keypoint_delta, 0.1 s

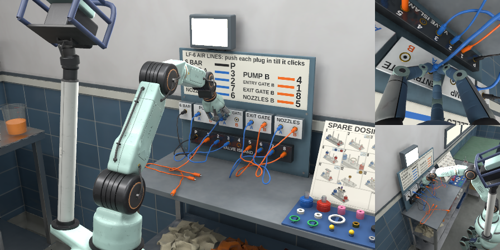R 120 596 1841, 30 78 55, -88 0 48, 4, tips 0 -20 144, 5 3 147, -5 2 147. Base. Camera 1677, -1 32 95, 100 3 0

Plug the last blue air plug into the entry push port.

R499500499505501497495501502t500489499i496497496m503499496 B500500500
